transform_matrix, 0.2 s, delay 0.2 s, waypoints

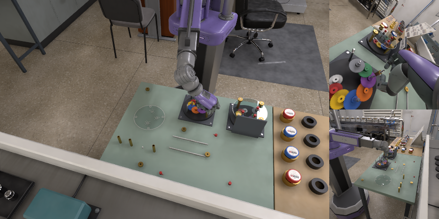R 528 342 77, 0 0 -100, -24 97 0, 5, tips 17 30 104, 18 65 105, 6 36 83, -9 31 77, -18 32 68. Base. Camera 1145 536 852, -52 -37 -77, -54 84 -4
matrix: -0.970 -0.243 0.000 0.528 -0.243 0.970 0.000 0.342 0.000 0.000 -1.000 0.077; gripper: 0.005; thumb: 0.017 0.030 0.104; index: 0.018 0.065 0.105; middle: 0.006 0.036 0.083; ring: -0.009 0.031 0.077; little: -0.018 0.032 0.068
base: 0.000 0.000 0.000

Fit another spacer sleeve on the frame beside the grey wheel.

matrix: -0.976 0.218 -0.001 0.610 0.218 0.976 -0.002 0.306 0.001 -0.002 -1.000 0.128; middle: 0.006 0.036 0.086; ring: -0.009 0.031 0.076; little: -0.018 0.033 0.071
